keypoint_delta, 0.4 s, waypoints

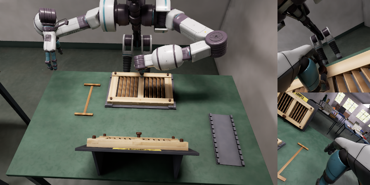R -501 776 921, 0 100 0, -4 0 -100, 119, tips 21 -14 152, 30 130 154, 6 130 155. L 15 1005 1034, 0 100 4, 14 4 -99, 14, tips 24 -34 133, 27 -81 135, 9 -56 86. Base. Camera 1055, 0 76 65, 100 0 0

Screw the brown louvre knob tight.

R500500500t500500500i500500500m500500500 L500500500498498514502500486t495491498i505509497m500500500 B500500500
